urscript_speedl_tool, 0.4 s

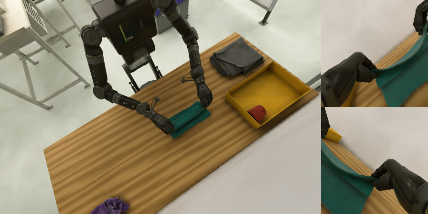R -51 914 255, 51 76 -40, 60 -65 -47, 0, tips 15 37 125, 23 48 125, 4 49 126, -13 47 122, -27 49 110. L 153 913 400, 13 76 -64, -16 65 74, 0, tips 15 -40 125, 17 -53 126, 4 -50 126, -13 -47 122, -28 -49 109. Base. Camera 1786, -12 91 40, 99 14 0

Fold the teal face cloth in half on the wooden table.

speedl(in_tool([0.016, -0.073, 0.014, -0.04, 0.00, 0.00]), a=5) # right
rq_move(255) # right
set_thumb([0.000, 0.000, 0.000]) # right
set_index([0.000, 0.000, 0.000]) # right
set_middle([0.000, 0.000, 0.000]) # right
set_ring([0.000, 0.000, 0.000]) # right
set_little([0.000, 0.000, 0.000]) # right
speedl(in_tool([0.016, 0.071, 0.013, 0.05, 0.00, 0.01]), a=5) # left
rq_move(255) # left
set_thumb([0.000, 0.000, 0.000]) # left
set_index([0.000, 0.000, 0.000]) # left
set_middle([0.000, 0.000, 0.000]) # left
set_ring([0.000, 0.000, 0.000]) # left
set_little([0.000, 0.000, 0.000]) # left
set_base([0.000, 0.000, 0.000])
